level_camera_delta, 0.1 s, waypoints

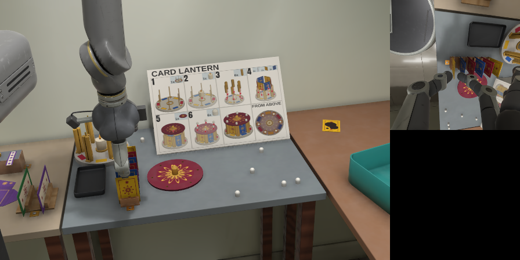R -199 571 944, -2 99 15, -14 -15 98, 10, tips 0 -18 176, 30 124 157, 0 15 178, -30 125 157. Camera 688, -3 46 89, 100 6 0

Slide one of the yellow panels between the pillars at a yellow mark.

R500509501500499500501t500500500i500500500m500500500r500500501
